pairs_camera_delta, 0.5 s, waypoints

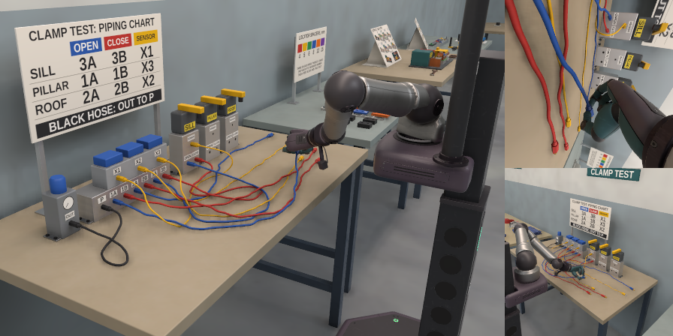R 158 -56 1814, 9 24 97, -99 -4 10, 4, tips 18 33 107, 18 58 108, 7 45 62, -10 43 56, -22 42 51. Base. Camera 671, 2 -93 -37

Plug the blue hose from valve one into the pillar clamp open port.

position x=-92 y=-29 z=+24 rotation rx=+5.3 ry=-21.2 rz=-10.4 grip=-4 thumb thumb_x=+0 thumb_y=+15 thumb_z=-10 index index_x=+3 index_y=-16 index_z=-10 middle middle_x=+0 middle_y=-1 middle_z=+1 ring ring_x=+0 ring_y=+1 ring_z=+0 little little_x=+1 little_y=-1 little_z=+1 | base forward=+0 left=+0 turn_left=-0.1
